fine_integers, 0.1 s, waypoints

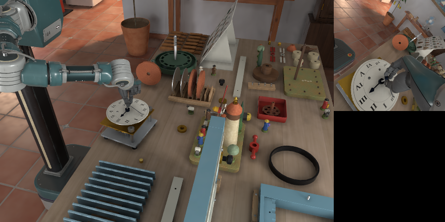R 496 -160 949, 0 1 -100, -19 98 1, 6, tips 13 36 124, 24 57 126, 6 57 126, -10 43 56, -22 42 51. Base. Camera 888 -1004 1622, -21 76 -62, 97 25 -2
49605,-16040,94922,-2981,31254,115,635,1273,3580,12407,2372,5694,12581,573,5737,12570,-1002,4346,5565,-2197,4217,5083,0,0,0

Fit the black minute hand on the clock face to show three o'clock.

49490,-16146,94547,-2864,31267,101,0,1685,4356,12213,2248,4901,12259,573,5123,12273,-1012,4371,5539,-2160,4220,5098,-18,-11,-2
